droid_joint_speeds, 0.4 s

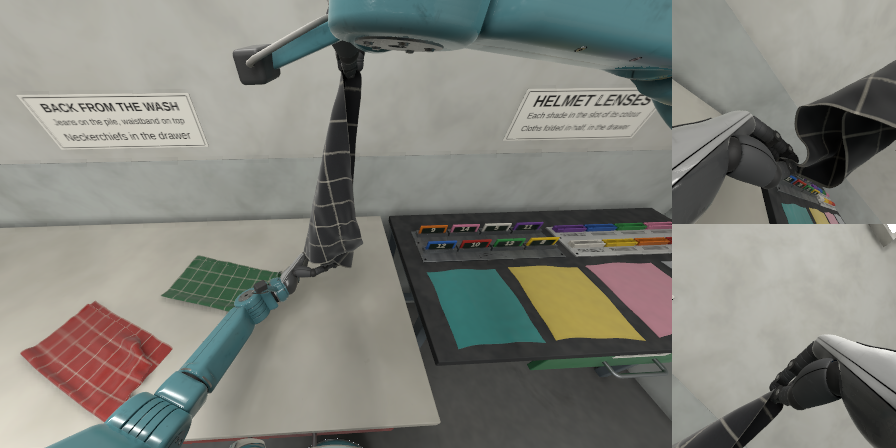R joints 119 17 -76 116 40 -103 78, 467 -15 1454, 70 -5 -72, 72 11 69, 0, tips 14 42 125, 21 50 126, 2 46 124. L joints 20 8 -22 61 129 -44 -24, 504 12 1004, -4 -99 13, -100 4 -1, 0, tips 17 -46 122, 24 -53 125, 7 -47 125. Torso joints 437. Base. Head 0 42. Camera 115 0 1500, 74 0 -67, 0 -100 0

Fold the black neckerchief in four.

[-0.14, 0.52, 0.13, 0.29, 0.13, 0.26, -0.11, 1.00, 0.000, 0.000, 0.000, 0.000, 0.000, 0.000, 0.000, 0.000, 0.000, -0.05, 0.60, -0.11, 0.64, -0.28, 0.28, 0.53, 1.00, 0.000, 0.000, 0.000, 0.000, 0.000, 0.000, 0.000, 0.000, 0.000, 0.001, 0.000, 0.000, 0.000, 0.00, 0.00]
